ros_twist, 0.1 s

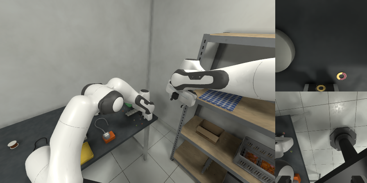R 548 -128 310, 0 9 -100, -73 -68 -6, 80. L 687 103 12, 0 0 -100, -75 -67 0, 12. Camera -75 17 739, 85 16 -51, 19 -98 0

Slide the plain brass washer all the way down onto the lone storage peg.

right_twist: {linear: {x: 0.000, y: 0.001, z: 0.000}, angular: {x: 0.00, y: 0.00, z: 0.00}}
right_gripper: {position: 0.080}
left_twist: {linear: {x: -0.058, y: -0.053, z: 0.000}, angular: {x: 0.00, y: 0.00, z: 0.00}}
left_gripper: {position: 0.011}
